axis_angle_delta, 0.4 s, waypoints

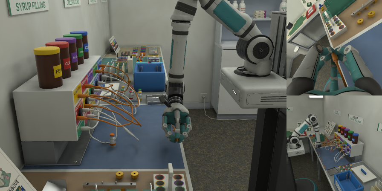R 398 254 885, 4 88 -48, 2 -48 -88, 11, tips 0 -16 145, 12 -3 143, 7 10 143, -8 10 143, -12 -4 143. Base. Camera 496 1192 1375, 2 -94 -33, -100 -2 -2

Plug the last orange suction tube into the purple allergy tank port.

position: 6.7 -5.9 9.9; rotation: 0.00 -0.81 -0.58 15.8; gripper: 0.0; thumb: 0.0 1.5 -0.9; index: -2.1 0.4 -1.4; middle: -1.1 -1.5 -1.2; ring: 1.2 -1.4 -1.2; little: 2.2 0.3 -1.5
base: 0.0 0.0 0.0
